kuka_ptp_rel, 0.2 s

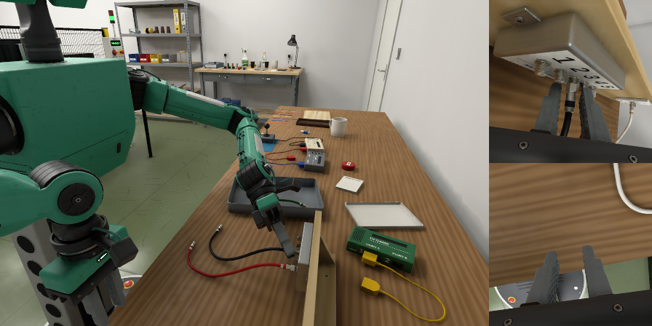R joints 114 69 -122 137 -96 76 -110, 406 -299 125, 9 0 -100, -5 -100 0, 26. L joints 67 31 -87 102 29 -32 -68, 653 -41 80, 58 -66 -49, -1 -60 80, 21. Torso joints 599. Base. Camera 694 -524 511, -26 87 -41, 96 29 0

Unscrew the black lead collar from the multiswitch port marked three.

R: PTP_REL {A1 0.08, A2 0.00, A3 0.04, A4 0.03, A5 0.08, A6 0.06, A7 0.02}
L: PTP_REL {A1 10.91, A2 -7.28, A3 -7.75, A4 -1.24, A5 10.00, A6 -19.77, A7 -8.69}
